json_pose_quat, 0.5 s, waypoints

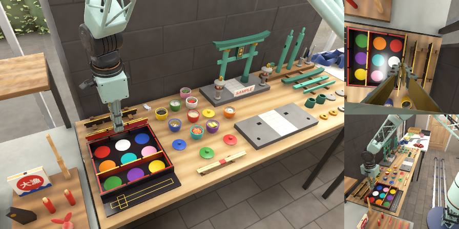R 260 -857 886, 0 -7 -100, 0 -100 7, 4. Base. Camera 349 -229 1468, -33 -68 -66, -90 43 1
{"arm": {"position": [0.260, -0.857, 0.886], "rotation": [0.034, 0.999, 0.001, 0.000], "gripper": 0.004}, "base": [0.000, 0.000, 0.000]}

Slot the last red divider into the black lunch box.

{"arm": {"position": [0.259, -0.792, 0.876], "rotation": [0.001, 1.000, 0.001, -0.001], "gripper": 0.000}}
